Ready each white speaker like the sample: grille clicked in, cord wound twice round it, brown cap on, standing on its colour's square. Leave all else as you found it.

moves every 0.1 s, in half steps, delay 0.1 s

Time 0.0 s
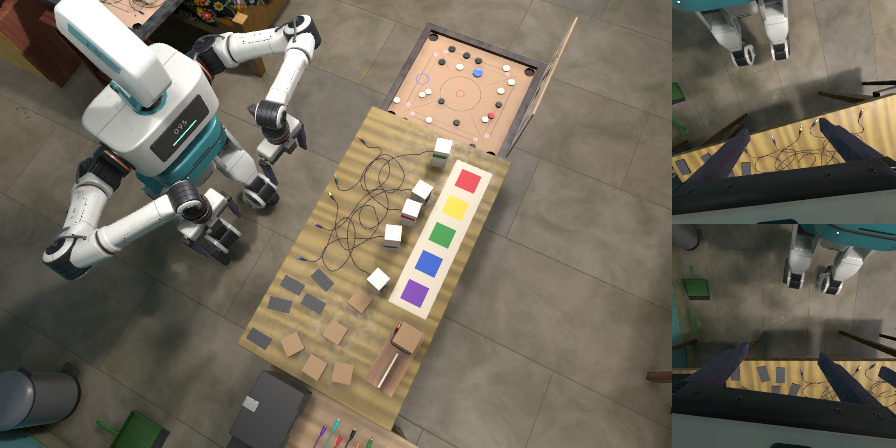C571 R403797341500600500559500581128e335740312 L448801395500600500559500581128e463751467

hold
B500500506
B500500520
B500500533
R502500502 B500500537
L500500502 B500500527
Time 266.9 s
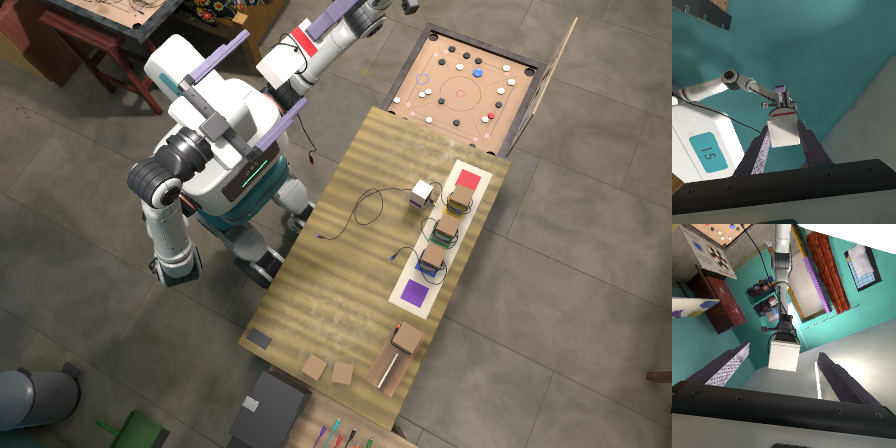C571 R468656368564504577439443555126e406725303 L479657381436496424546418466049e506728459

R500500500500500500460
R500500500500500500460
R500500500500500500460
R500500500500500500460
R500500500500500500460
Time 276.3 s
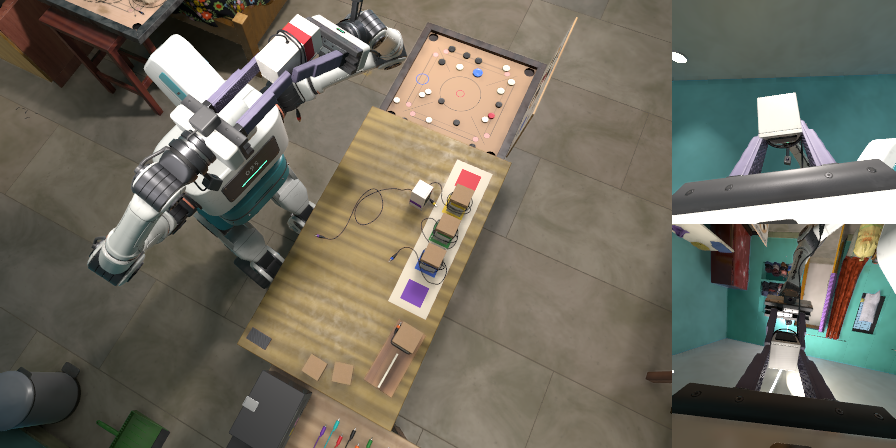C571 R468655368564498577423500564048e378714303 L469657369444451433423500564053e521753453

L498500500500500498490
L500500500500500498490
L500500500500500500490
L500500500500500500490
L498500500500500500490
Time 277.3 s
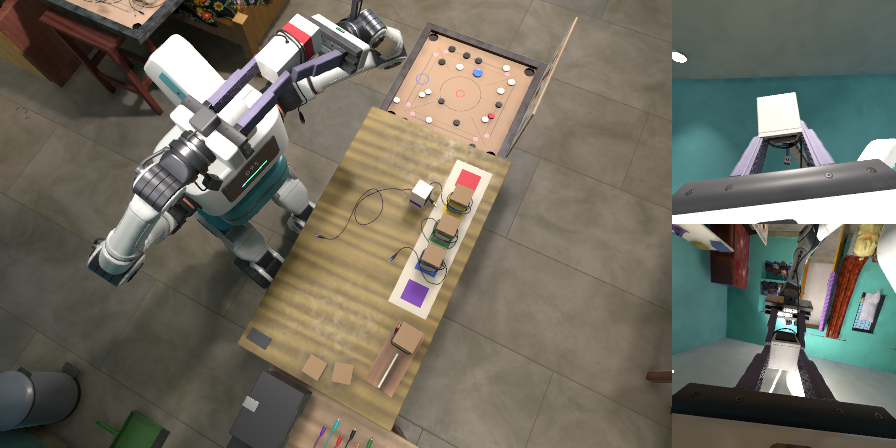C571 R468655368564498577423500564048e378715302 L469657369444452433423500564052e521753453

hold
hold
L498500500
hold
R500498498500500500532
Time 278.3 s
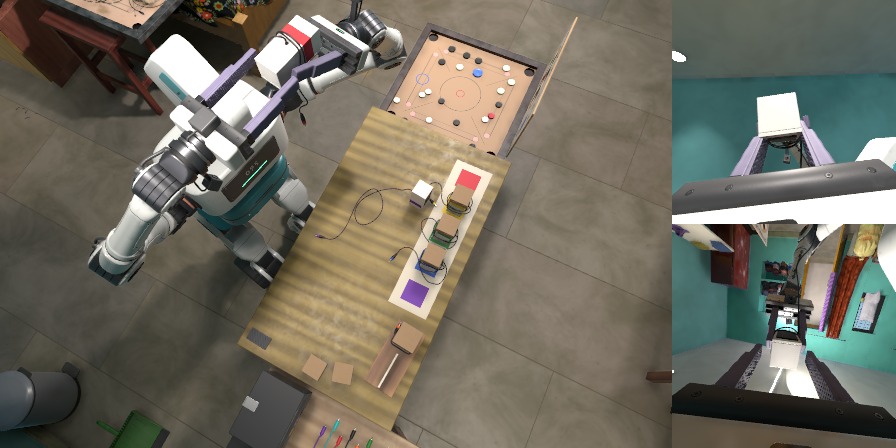C571 R468655368564498577423500564080e379714303 L469657369444452433423500564052e521753453

R498502500
R491500491
R482502477 L500500500
R473516462496498498500 L502508498502500496500
R470534448490496497500 L504520496505498492500
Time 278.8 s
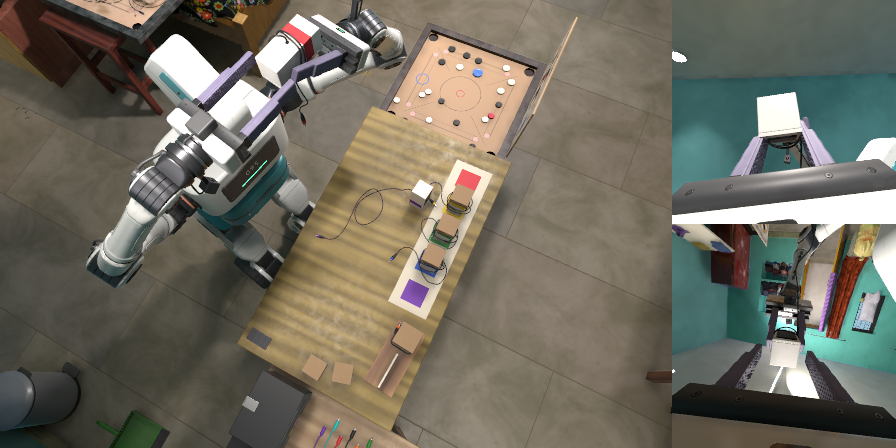C571 R466655365564498577423500564080e377715301 L469657369444452433423500564052e521753453

R482558445479492493500 L508542493513498487500e497502520
R494580450473490492500 L512560493519496481500
R505594456469488490500e502534468 L516574493520496476500
R509600457465486489500e508532473 L517582489522494474500
R511602455465484489500e514530475 L517584489524494472500
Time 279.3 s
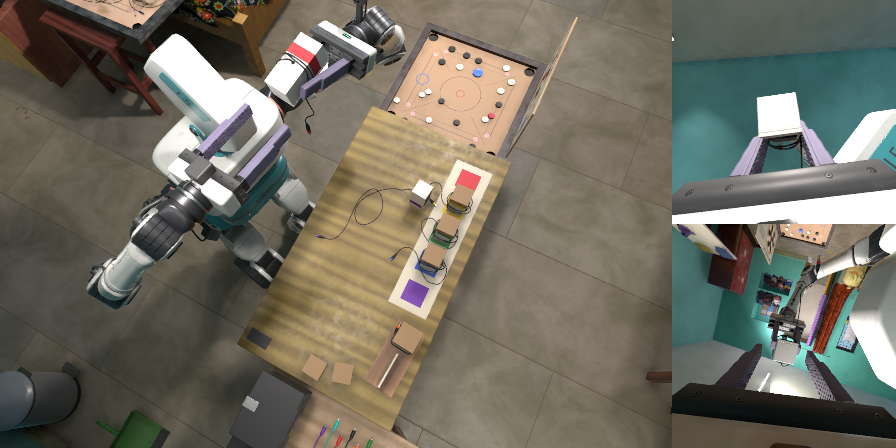C571 R462673352558509581419517556080e374724292 L471670368440469426422503562052e520754458

R511604455465486491500 L517582491524494472500
R511604455465486491500 L517584491526494472500
R511602455465486489500 L518584493524494472500
R513602453465486489500 L520584493524496472500
R511602453465486489500 L520584493524496472500
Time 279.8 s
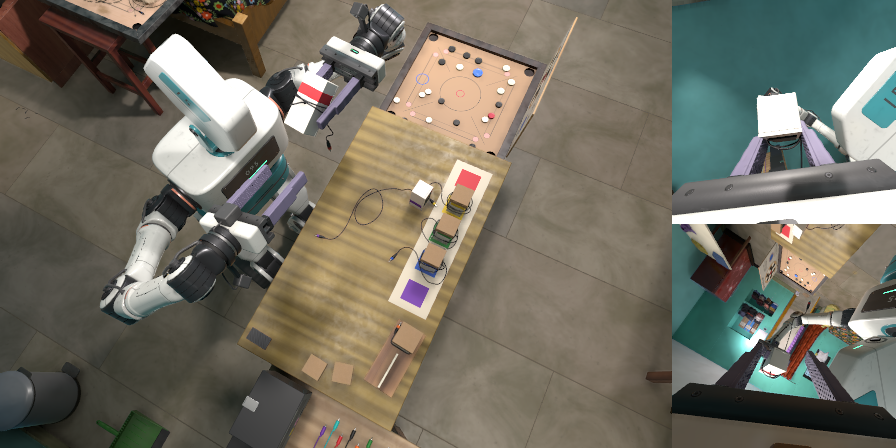C571 R465701339549530582416542535080e378733285 L476694365441503419420510559052e520754462

R511602453467486488500 L520584493524494472500
R511600453467486488500 L520584495524494472500e494490506
R513600453465488491500 L520582495524494472500e494488504
R512602451465488491500 L522582494524494474500e498490496
R512602451465486489500 L522582494524496474500e498492498
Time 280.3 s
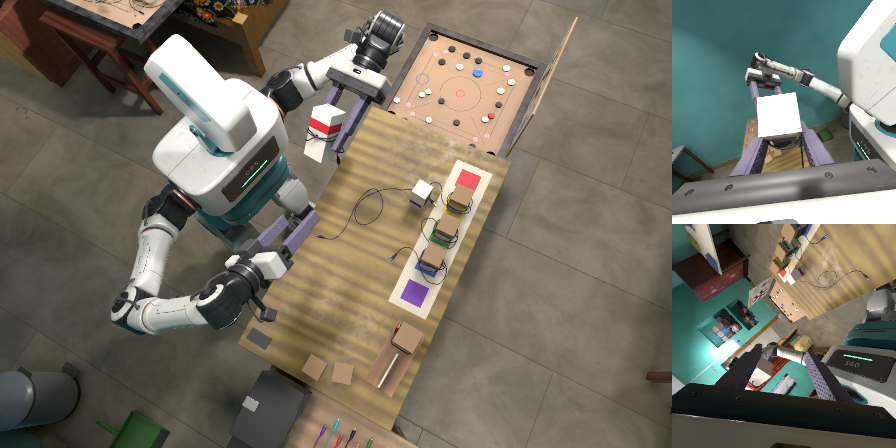C571 R469729326543550575419559508080e379741281 L482718363450536421421518558052e519752463

R512600449465486489500 L522582494524496472500e498492496
R512598449465486489500 L522582496524494472500
R510596447465486489500e493518490 L524580498524494472500
R510590441465488489500e489514493 L524580498524494472500
R505582437467488488500 L524580498524494474500
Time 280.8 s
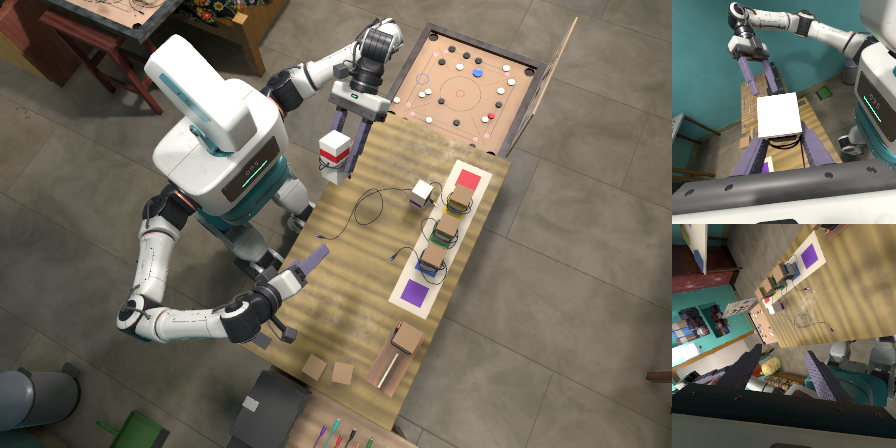C571 R472757312541567562428565477080e379747277 L489741362467565431423524559052e518750461

R505576433467486488500 L522574498522496476500
R505574431465486489500 L520562499518496479500
R505574431465488489500 L514544499513496483500
R503574432465488489500 L508526499507498489500
R503572432465486489500 L504510500504500496500
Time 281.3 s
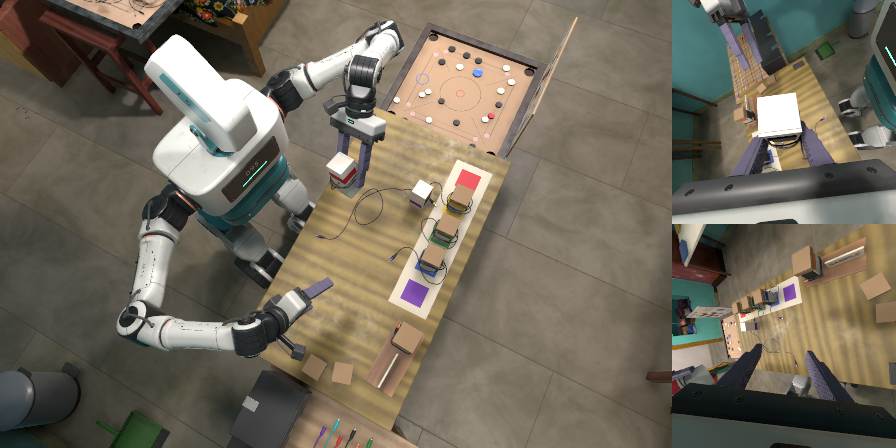C571 R474779294542580543440560448080e376753275 L494759362486582444426529561052e519749458

R505572431467486488500
R505572429467488488500
R505572429465488489500
R505570431465486489500
R505570431467486488500e478522496
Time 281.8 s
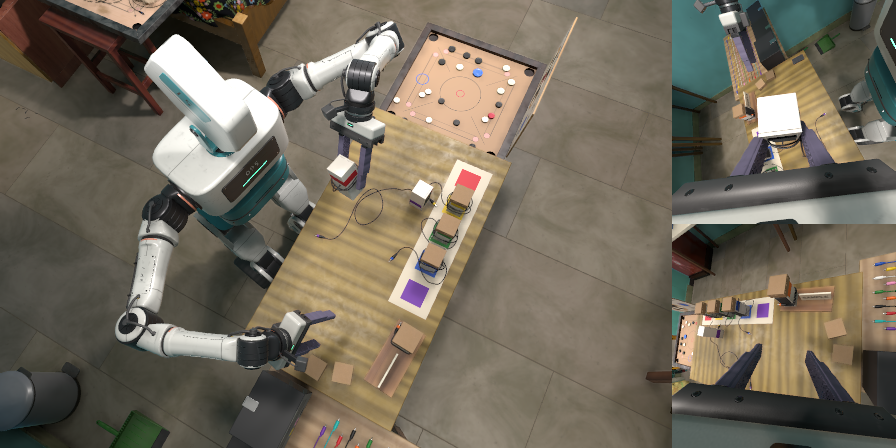C571 R475799274547585522454545423080e372760273 L495761362487583445427529562052e519749457

R505570429467488488500
R505570431467488488500
R508574441465486489500
R512578449465486487500
R517582465467488488500
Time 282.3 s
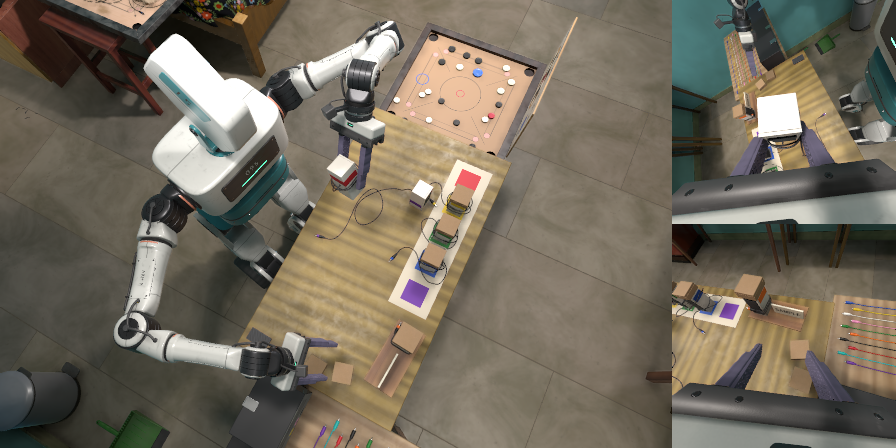C571 R478821255556583500471519406080e366770272 L495761362487583445427529561052e519749457

R518582479471490490500
R517564491477490492500
R510544495485494493500
R506520498
R500508498498500500500
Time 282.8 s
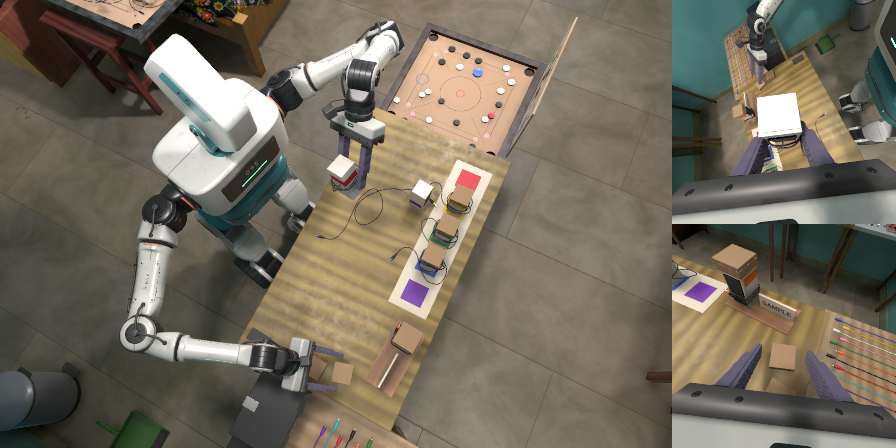C571 R482839250563577488480501402080e366776271 L495761362487583445427529561052e519749457

hold
R500500500
hold
hold
R504506500
R508516497e510502497
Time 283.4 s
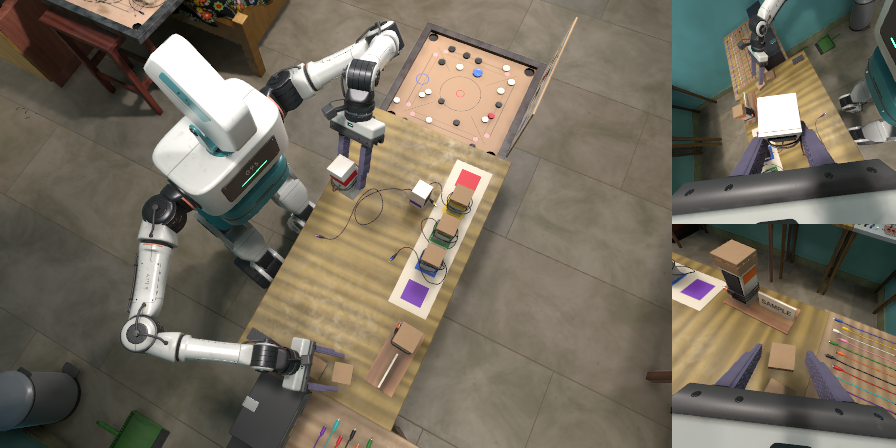C571 R482839250563577487480500402080e366776271 L495761362487583445427529562052e519749457

R512532497e516502499
R516540497500500498500
R514542497
R508540499500500500497
R504530500
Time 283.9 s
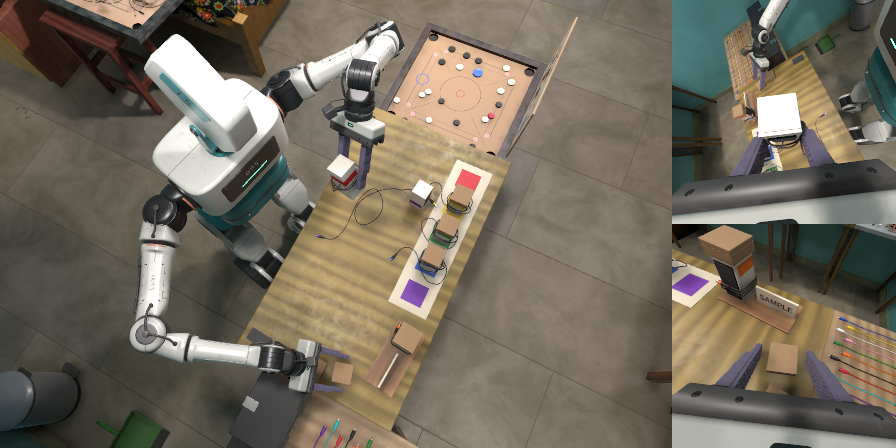C571 R485848249563576488480500402080e370778271 L495761362487583445427529561052e519749457

R502520500
R500508500
R500502500500500500497
hold
R500500500500500500497
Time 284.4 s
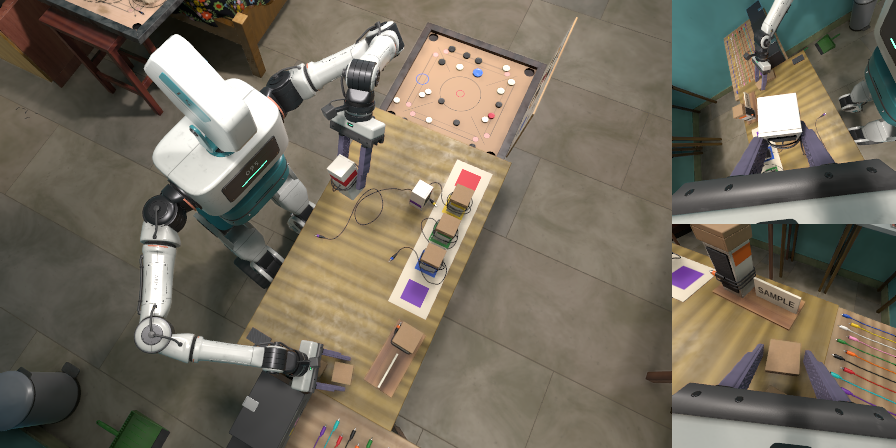C571 R486852249563576487480500402074e372780271 L495761362487583445427529562052e519749457

hold
R500500500500500500497
hold
R500500500500500500497
hold
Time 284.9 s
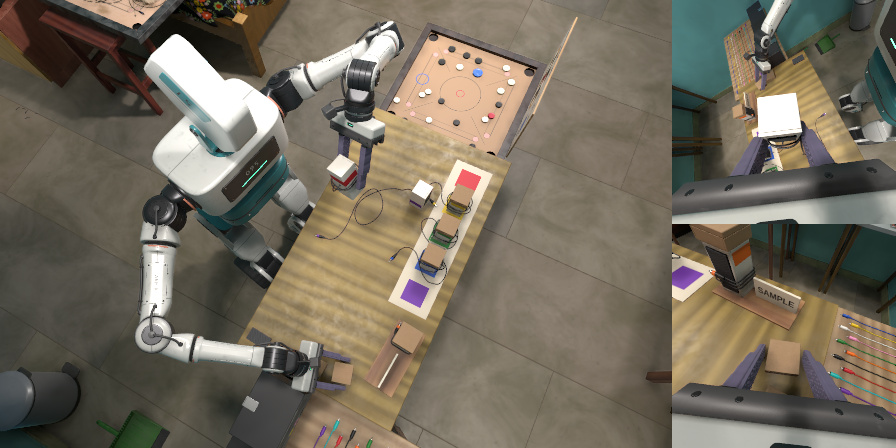C571 R486852249563576487480500402068e372780271 L495761362487583445427529562052e519749457

R500500502500500500497
hold
R500500500500500500497
hold
R500500500500500500497
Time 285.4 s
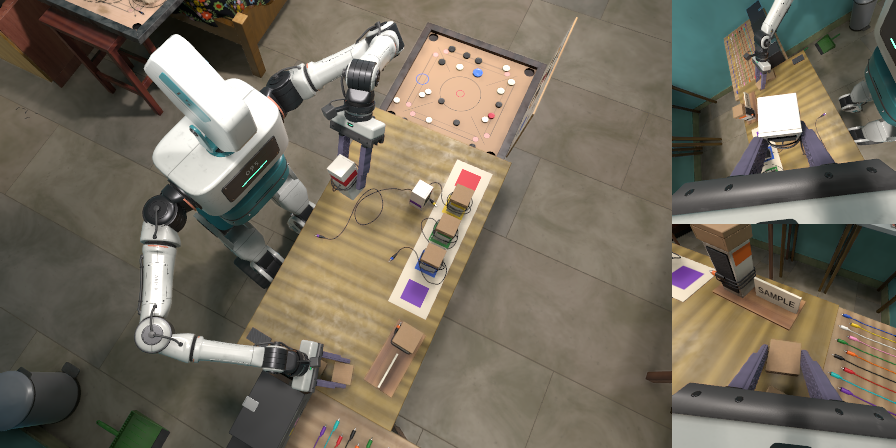C571 R486852249563576487480500402059e372780271 L495761362487583445427529561052e519749457

hold
R498500500500500500497
hold
hold
hold
R500486500
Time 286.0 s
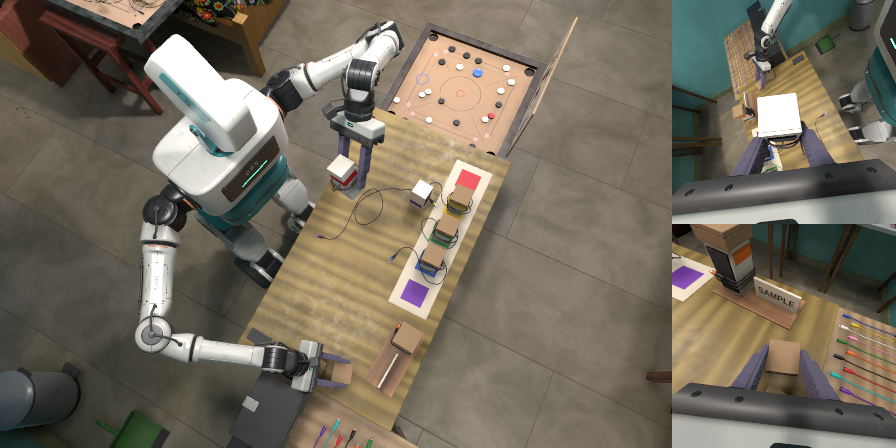C571 R486852249563576487480500402056e372780271 L495761362487583445427529561052e519749457

R500468500
R494440500498498500500
R486418503498492498500
R476404508496486498500
R467400510494480498500
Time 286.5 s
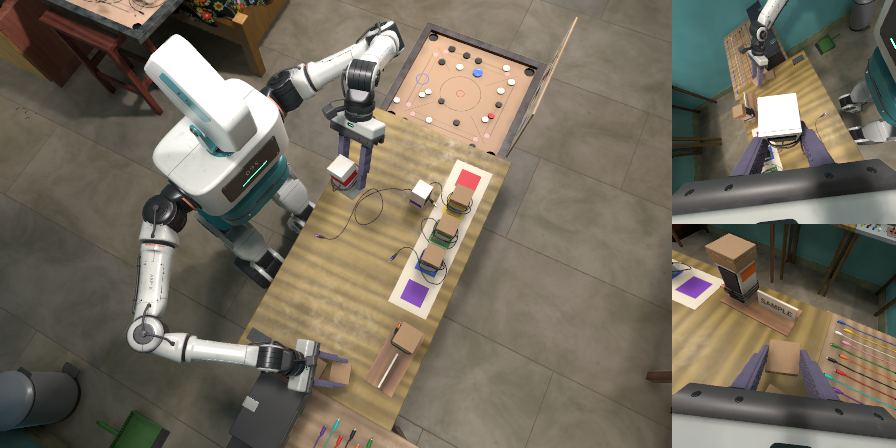C571 R484840250564576488483499401056e368777271 L495761362487583445427529562052e519749457

R461398511494476498500
R459400513494474498500
R461402519494474496500e461474509
R466406529494476496500
R477412548496478498500
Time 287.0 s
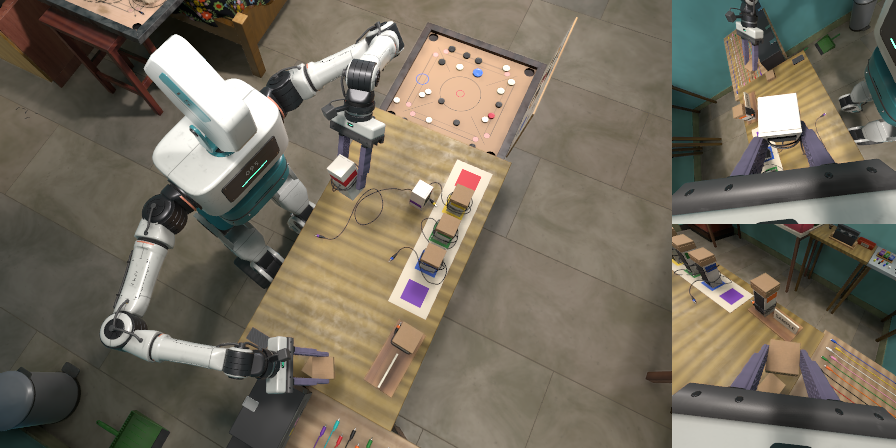C571 R474813253567574498504493400056e356770273 L495761362487583445427529562052e519749457

R489420565496480498500
R498428578496480498500
R502430586496480498500
R503432590496482498500
R503432590496482498500
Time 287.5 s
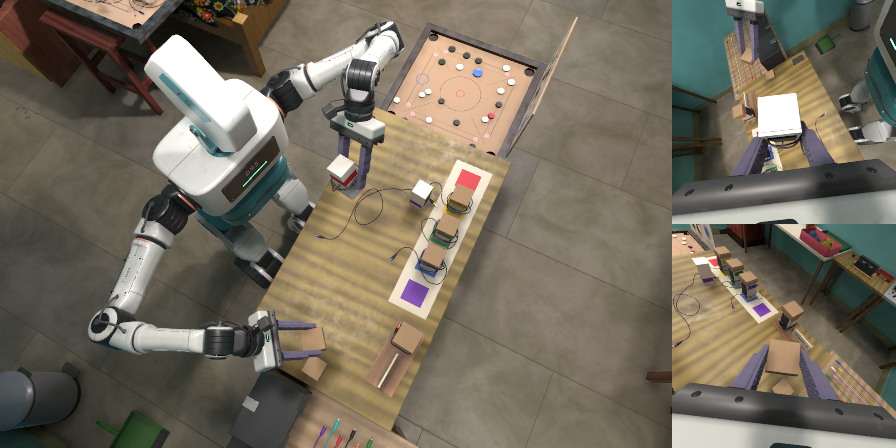C571 R471789274568572508525487404056e354763274 L495761362487583445427529562052e519749457

R503432590496482498500
R503432590496482498500
R503432590496480498500e524460504
R503432590496480496500
R503432590496482496500
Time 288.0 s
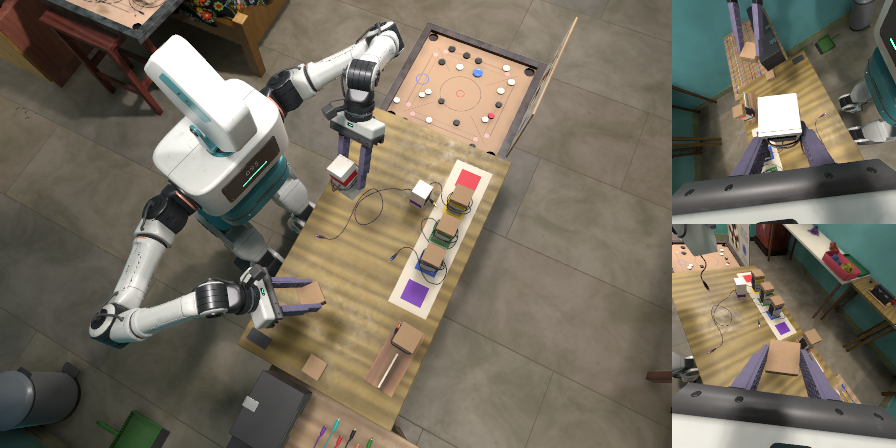C571 R471772296568572516540483410056e359756275 L495761362487583445427529562052e519749457

R502432588496482498500
R502432588496480498500
R503432590496480498500
R503432590496482496500
R503432590496482496500e538446529
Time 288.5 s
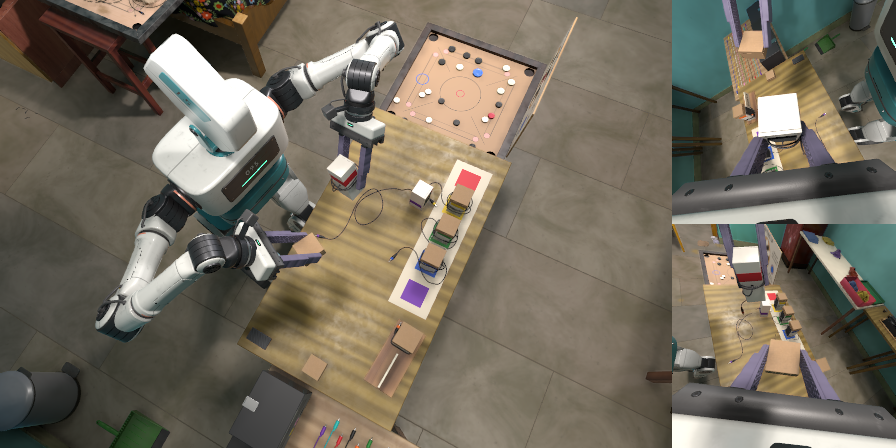C571 R471753321565572524555478419056e369744278 L495761362487583445427529562052e519749457

R503432590496482498500
R506436588496482498500
R518450587496484496500
R532466586496484496500
R548484583498486498500
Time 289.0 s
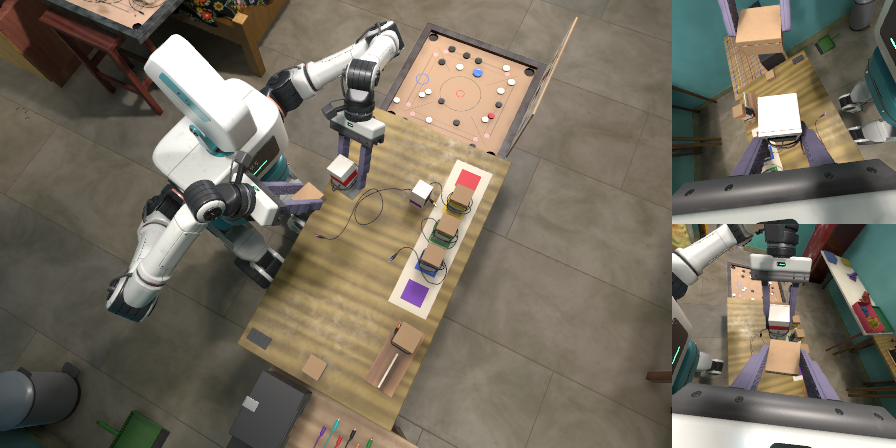C571 R473736346562572531566473430056e382730288 L495761362487583445427529562052e519749457

R560498576498490498500
R555506560498494498500
R541510543500496498500
R526508524
R515506511
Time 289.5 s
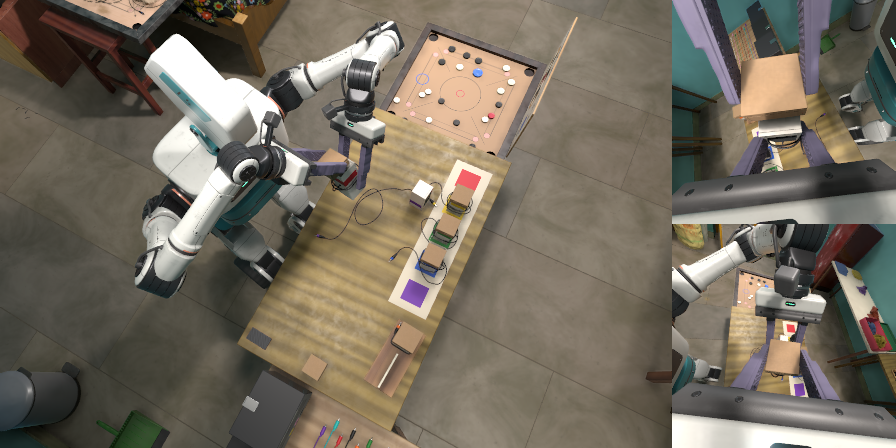C571 R487735365560572535572471437056e398725298 L495761362487583445427530561052e519749457

hold
hold
hold
hold
hold
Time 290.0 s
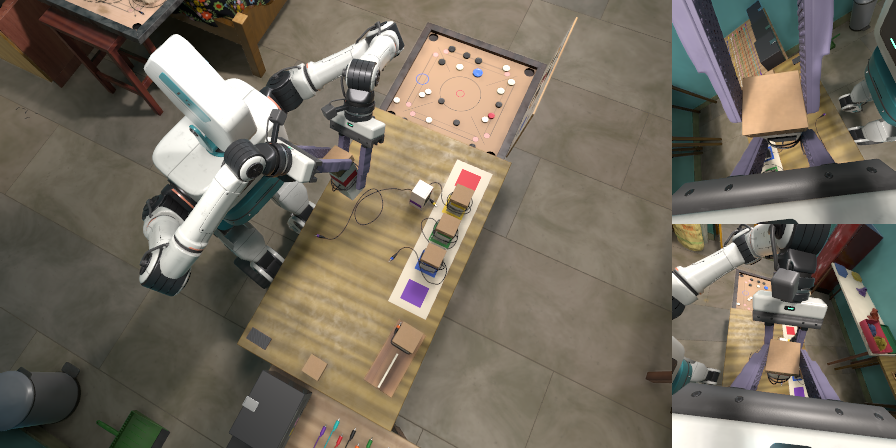C571 R489736366560572535572470437056e399725299 L495761362487583445427529562052e519749457

R500502502
R502504502
R502508502500498498500
R502510502
R504510500
R504510498e496500498
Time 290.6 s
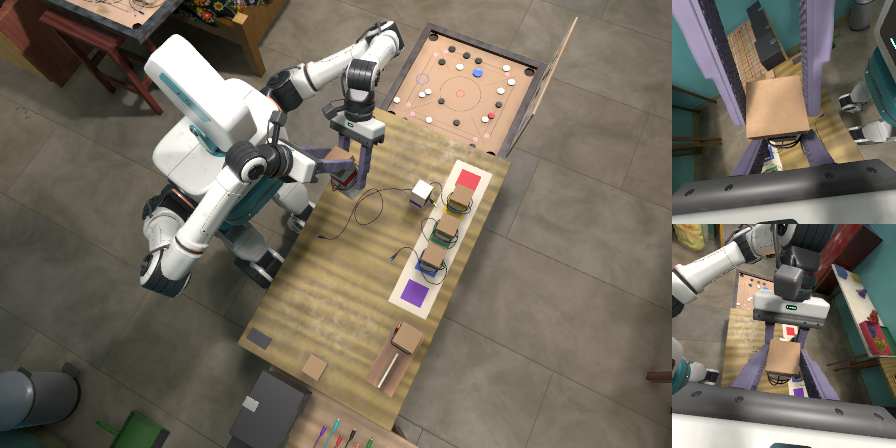C571 R489738366561571536572470438056e400726298 L495761362487583445427529562052e519749457

R504512498
R502514498
R504518496 L498498500
R506522496
R506518498
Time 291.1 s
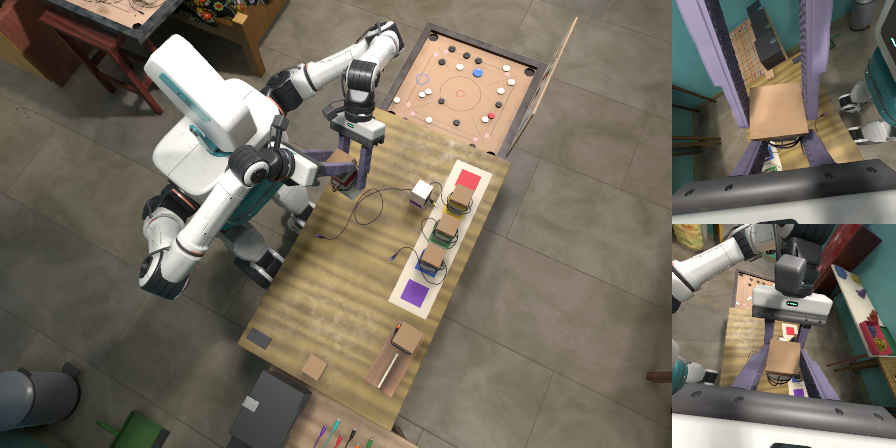C571 R490741366561571536572470438056e399727296 L495761361488583445427529561052e519749457

R504512498
hold
hold
hold
hold
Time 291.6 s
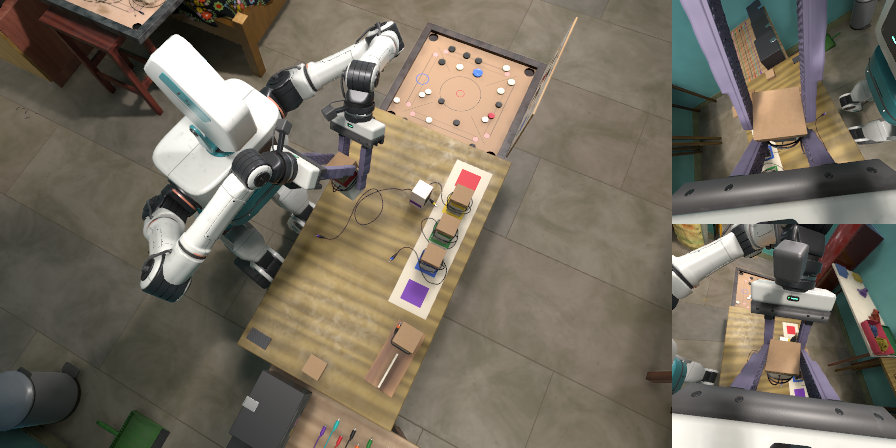C571 R491743365561571536572470438056e399727296 L495761362488583446427530561052e519749457

R500502500500500500524
R500500500
R500498500
R500496502
hold
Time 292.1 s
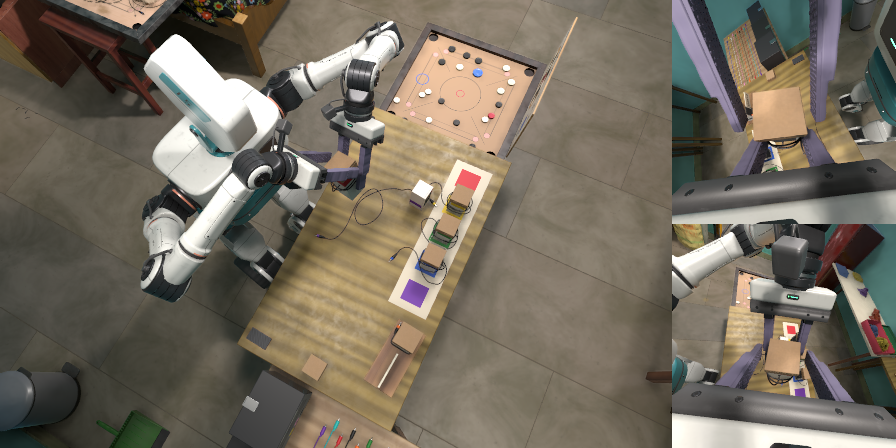C571 R491743365560571536572470438080e399727296 L495761362487583445427530562052e519749457

R498496500
R492488495500504502500
R481480487500508504500
R466476474501514508500
R453482459503522512500 L500498502
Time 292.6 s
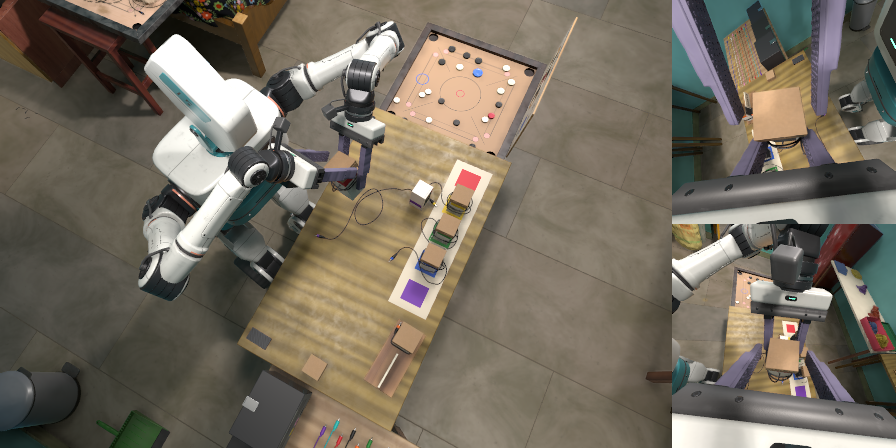C571 R488740363560572534570472435080e396725297 L495761362487583445427529562052e519749457

R448506444503526516500 L506498504500496500500
R447538434503528518500 L512498505500490502500
R447558430503528518500e444516468 L527496512498482504500
R448568426503528518500e441522466 L539494517498472506500
R448572426503528518500e446526468 L546494523498468506500
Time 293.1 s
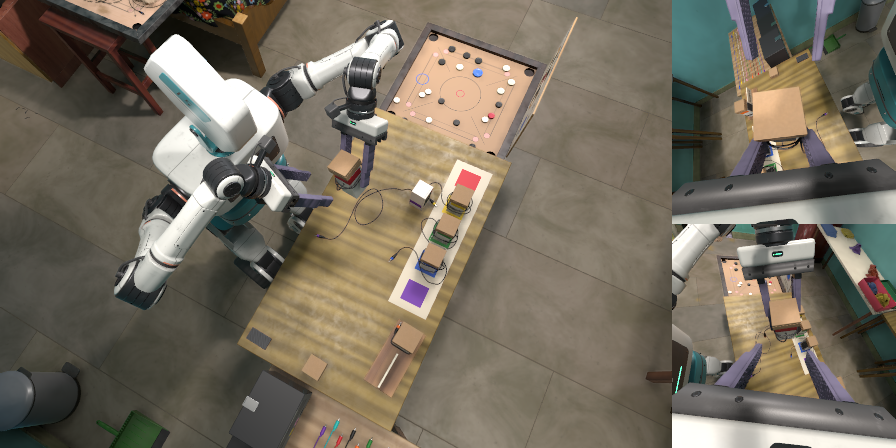C571 R474747346556580521555484418080e382728289 L499760364491582444420528553052e518750461

R448574426503528518500e448530472 L550494524498464506500
R449574428503530518500 L552494524498464506500
R449572428503530518500 L552494524498464506500
R448572426503528518500 L552494524498464506500
R448572426503528518500 L552494526498464506500
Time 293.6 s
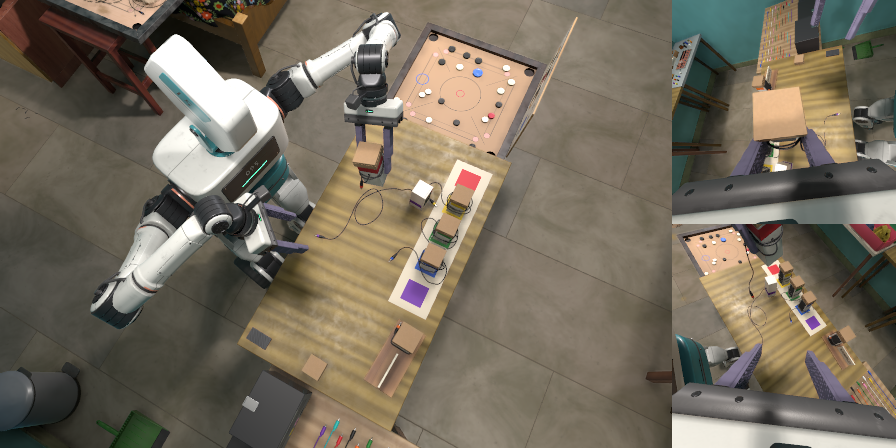C571 R461765328548587511534493406080e370735283 L512759370504581442406524526052e517751467

R449572428503528518500 L552494526498464506500
R447572428503528518500e455532489 L552494526498464506500e491496519
R447572428503528518500 L552494526499464508500
R447572430503528518476 L552494526498462506500
R449576434503528518500 L552496528498462506500
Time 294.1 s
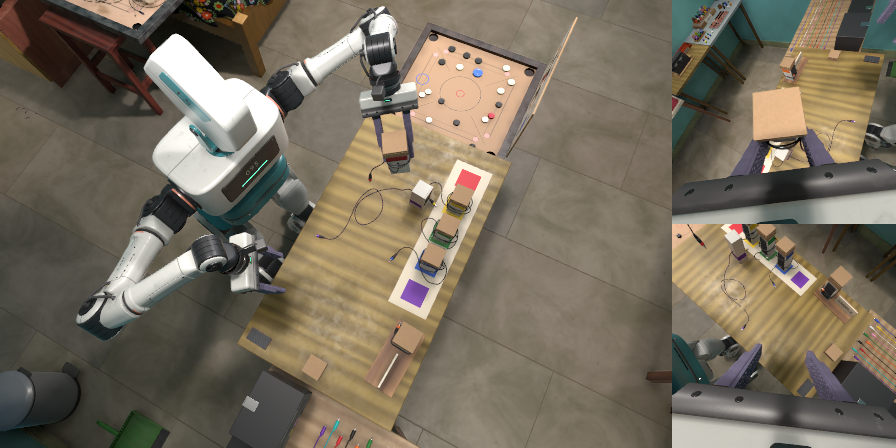C571 R447785308536593504508501400080e357746279 L526758377519581445402517492052e515751472

R453580437501528518500 L552498528498464506500
R458586445501526518500 L556504530496464506500
R460592453503526516500 L563514534498464506500
R463596457503526516500e478532498 L567526537498464506500
R463596457501526516500e484526499 L571534539498464506500
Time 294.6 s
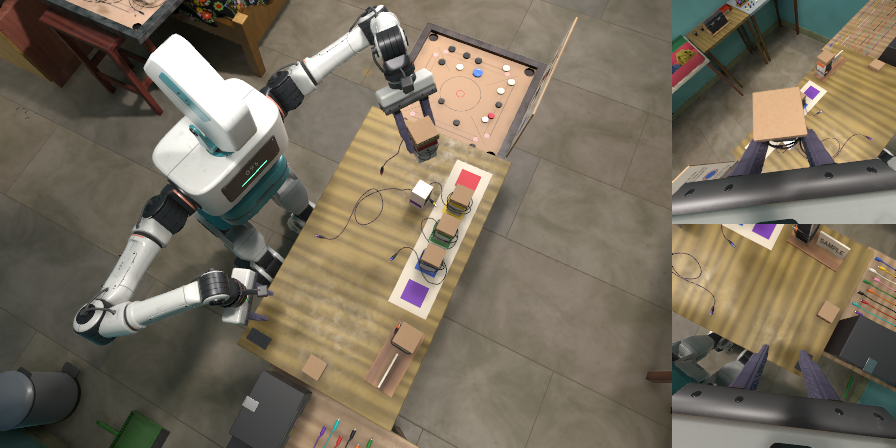C571 R433811290519598499479503402056e347759277 L544760386533582454412510455052e514754475

R463594457501526514500e486530499 L573538541498464506500
R465594456503524514500e490526499 L573536543498464506500
R465592458503524514500 L573536541498464506500
R467584462501522514500 L573538541496464506500
R474566472501518510500 L571540541496464506500
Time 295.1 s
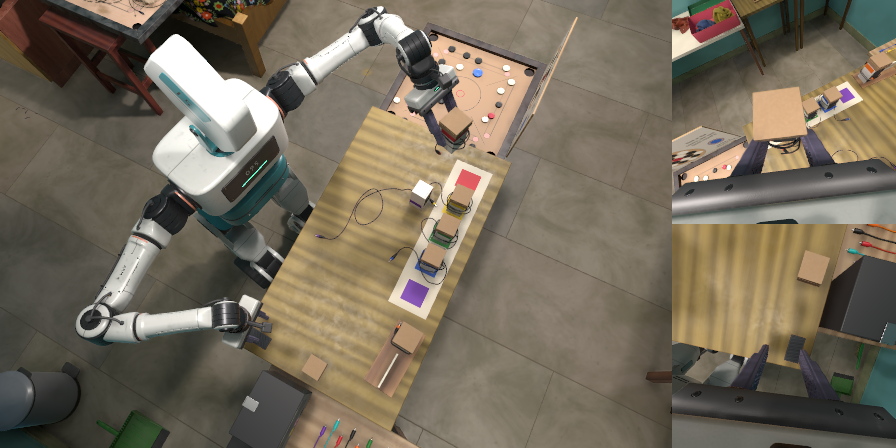C571 R424835280506600500458502409056e345765276 L562769396541584464430505429052e514758477

R483544481500512506500 L567542539498466506500
R491520491 L553552534500472504500
L536566527500480502500e493518519
R500500500500500500500 L517582517498488500500e490526527
R500498500 L503594510e486534533
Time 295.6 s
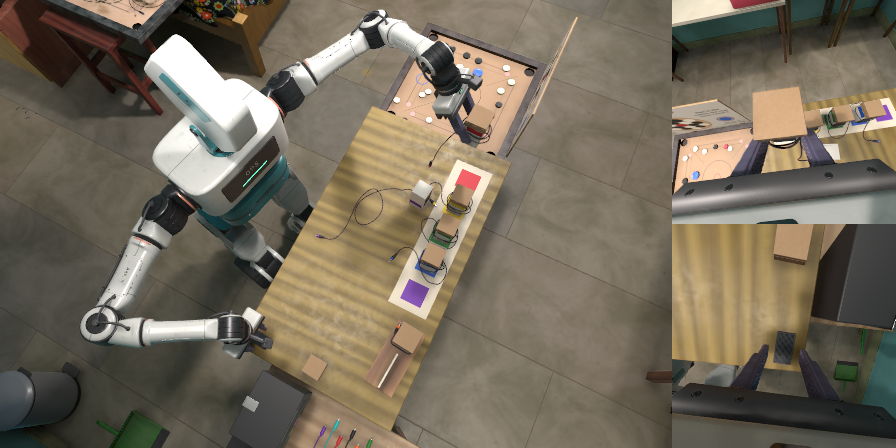C571 R420846275500600500450500413056e345768276 L578784406545586476452500412052e514762479

L494600504e484534533
L492596503e486530527
L492586503e489524519
L496578502e491514513
L500574500
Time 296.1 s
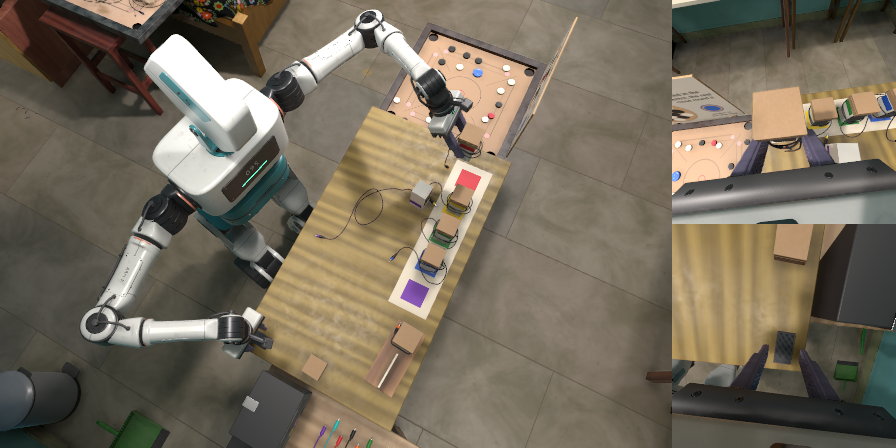C571 R420846275500600500450500413056e345768276 L578811408546586476454500411052e510771487

L502570498
L508568495
L515562491
L523556486
L531552484
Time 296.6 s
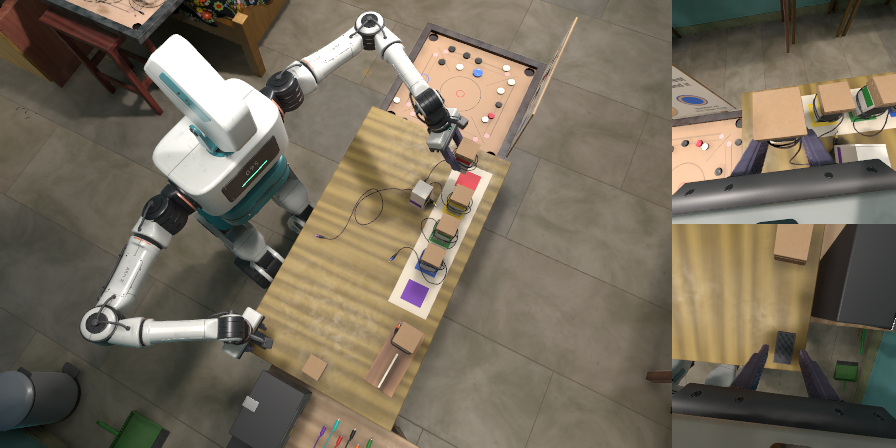C571 R420846275500600500450500413056e345768276 L580830407546586476454500411052e510774488

L531550484500500500500
L529548484
L523540488
L515532491
L508520495
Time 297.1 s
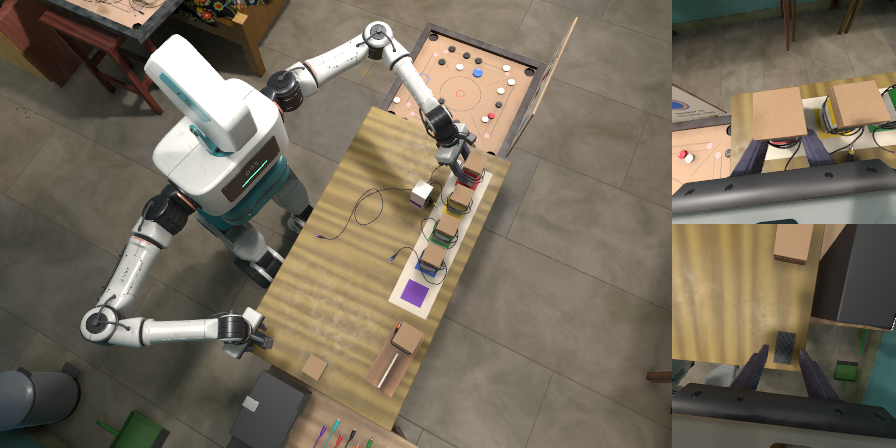C571 R420846275500600500450500413056e345768276 L588844403545586476454500411052e515775480

L502508500
L500500500
hold
hold
hold
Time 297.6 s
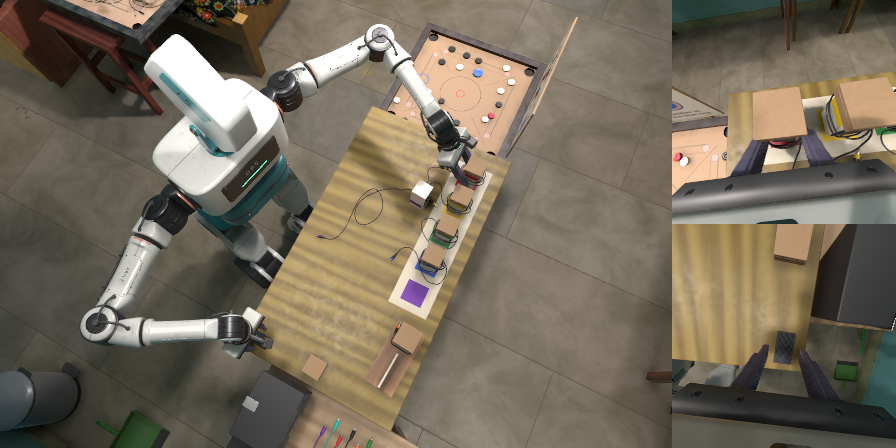C571 R420846275500600500450500413056e346768276 L589848402546586476454500411052e516776479

hold
hold
hold
L498496500
hold
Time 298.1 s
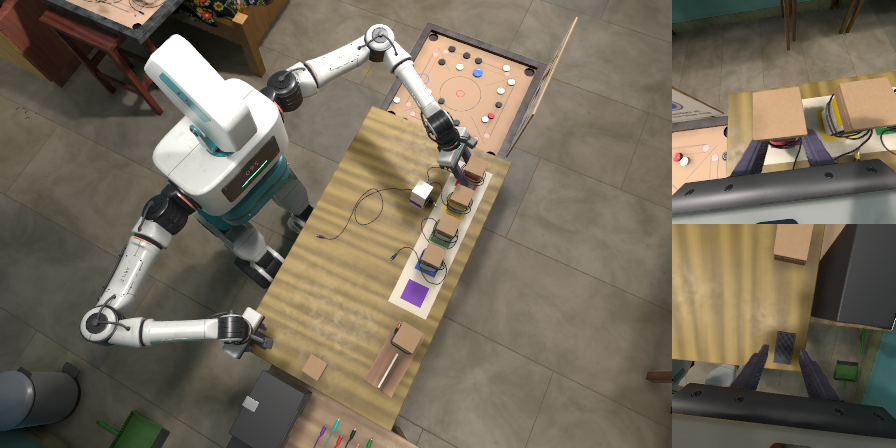C571 R420846275500600500450500413056e346768276 L589847402546586476454500411052e516776479

hold
hold
hold
L500500500
L500504500
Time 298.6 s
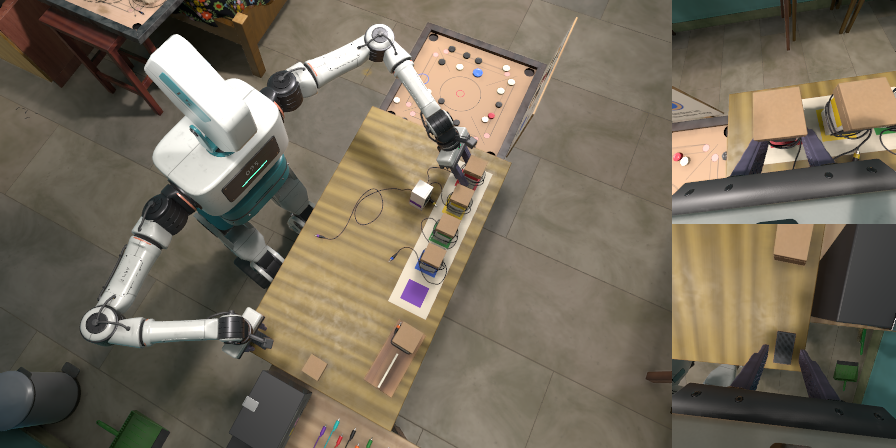C571 R420846275500600500450500413056e346768276 L588847402546586476454500411052e516776479

L500506500
L500508500
L500506500
L500504500
L500504500
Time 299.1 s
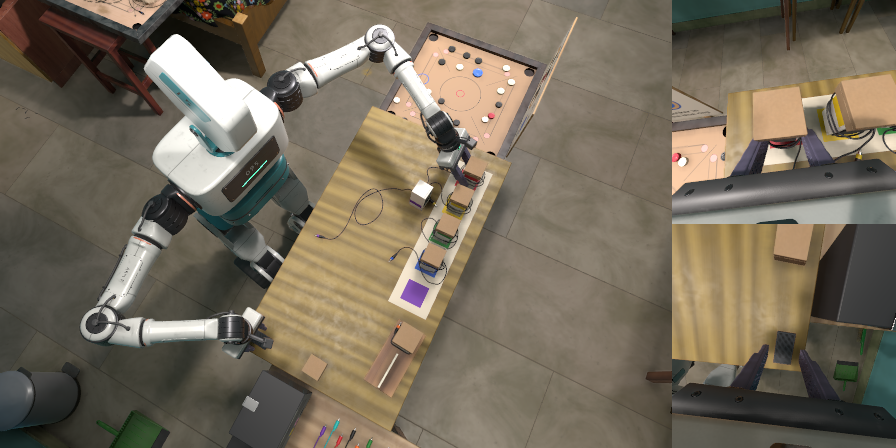C571 R420846275500600500450500413056e346768276 L589849402546586476454500411052e516776479

hold
hold
hold
hold
L500504500500500500529
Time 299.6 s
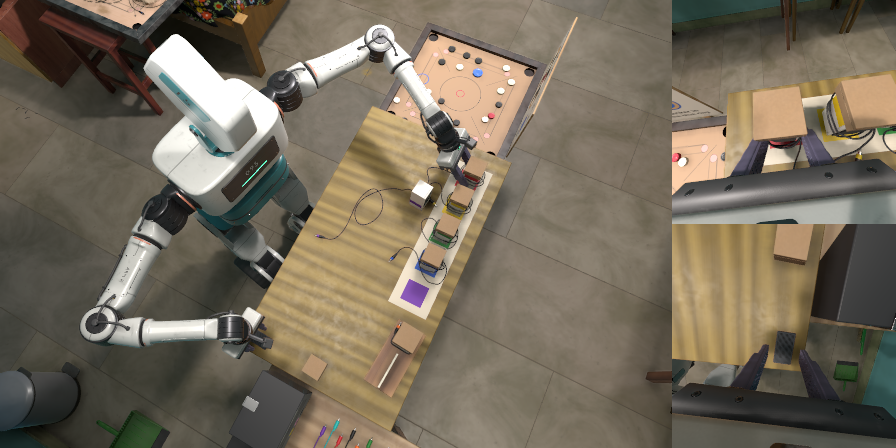C571 R420846275500600500450500413056e346768276 L589849402546586476454500411052e516776479

hold
hold
hold
hold
hold
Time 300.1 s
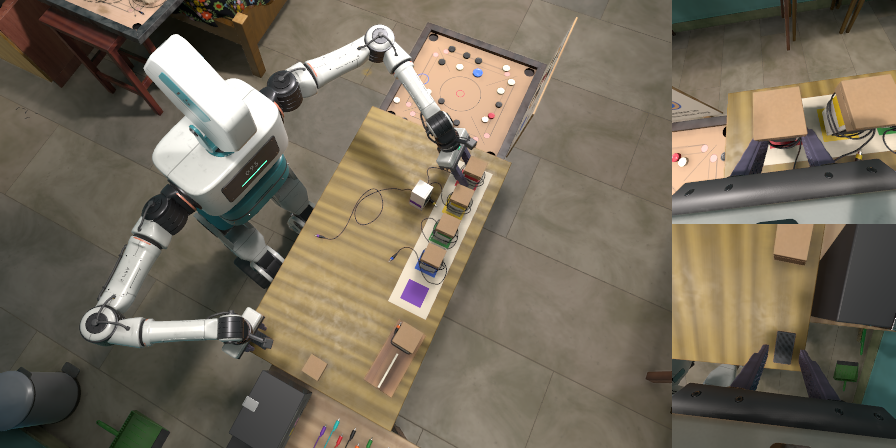C571 R420846275500600500450500413056e346768276 L589849402546586476454500411052e516776479

hold
hold
hold
hold
hold
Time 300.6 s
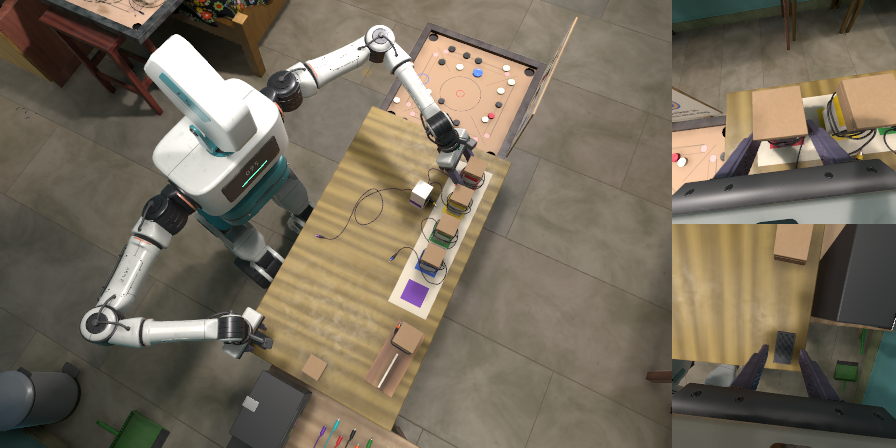C571 R420846275500600500450500413056e346768276 L589849402546586476454500411081e516777479

L496492502
L490484505
L483468509
L477454514
L469440516
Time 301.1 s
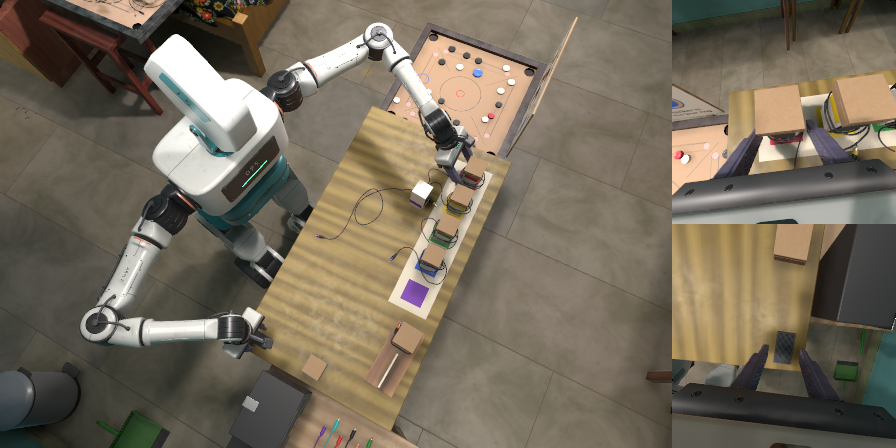C571 R420846275500600500450500413056e346768276 L587846403546586476454500411081e515776481

L461430521
L455420521
L453416519502500504490
L450432506505502510500
L447456486509504515500
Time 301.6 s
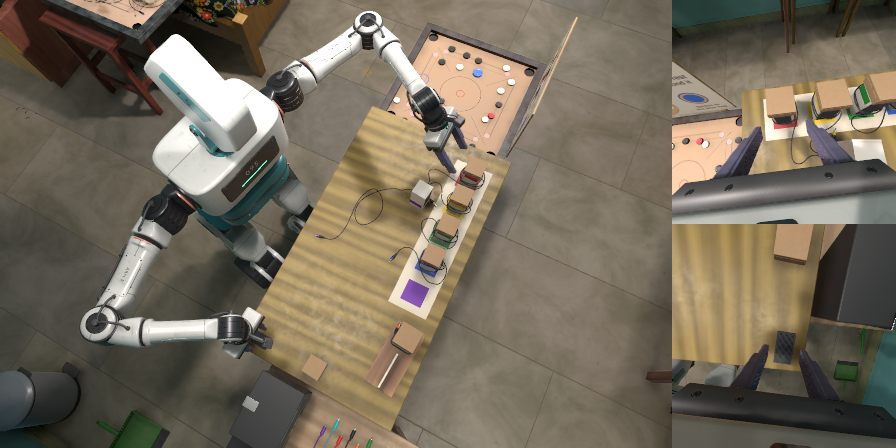C571 R420846275500600500450500413056e346768276 L576826408545586476454500411081e509774490

L445482464516506523500e531470454
L444500448518508529500
L443508440518510531500
L441514438520510533500
L445512440520510531500
